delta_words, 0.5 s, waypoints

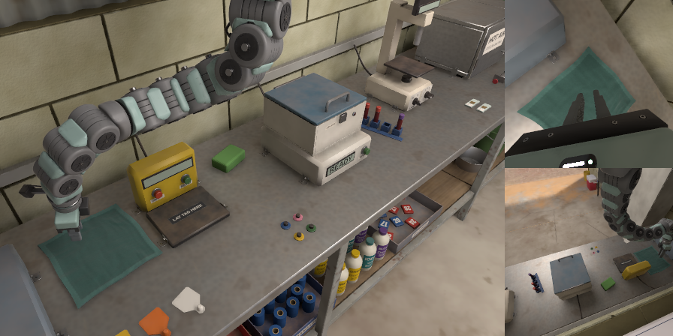R -463 767 668, -20 96 21, -21 -25 95, 22. Base. Camera 855, 0 64 77, 100 0 0

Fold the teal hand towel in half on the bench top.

R left 53 down 44 away 100 tipnear 9 ccw 30 tipright 15 B500500500
